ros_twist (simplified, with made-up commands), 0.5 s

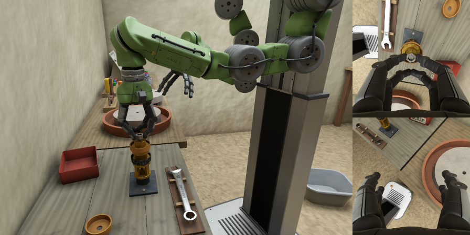R 328 -192 185, 46 35 -82, 50 -86 -9, 126, tips 18 -74 147, 18 74 147, -18 74 147, -18 -74 147. L 559 106 164, 0 0 -100, 100 -1 0, 14, tips 18 14 146, 18 -15 146, -18 -6 143, -18 5 143. Base. Camera 670 680 425, -35 -87 -36, -93 37 -1

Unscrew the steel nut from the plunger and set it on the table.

right_twist: {linear: {x: 0.000, y: 0.000, z: 0.000}, angular: {x: 0.00, y: 0.00, z: 0.00}}
right_gripper: {position: 0.126}
right_thumb: {thumb_x: 0.000, thumb_y: 0.000, thumb_z: 0.000}
right_index: {index_x: 0.000, index_y: 0.000, index_z: 0.000}
right_middle: {middle_x: 0.000, middle_y: 0.000, middle_z: 0.000}
right_ring: {ring_x: 0.000, ring_y: 0.000, ring_z: 0.000}
left_twist: {linear: {x: 0.029, y: 0.021, z: 0.001}, angular: {x: 0.02, y: 0.00, z: 2.11}}
left_gripper: {position: 0.000}
left_thumb: {thumb_x: 0.000, thumb_y: 0.000, thumb_z: 0.000}
left_index: {index_x: 0.000, index_y: 0.000, index_z: 0.000}
left_middle: {middle_x: 0.000, middle_y: 0.000, middle_z: 0.000}
left_ring: {ring_x: 0.000, ring_y: 0.000, ring_z: 0.000}
cmd_vel: {linear: {x: 0.000, y: 0.000}, angular: {z: 0.000}}
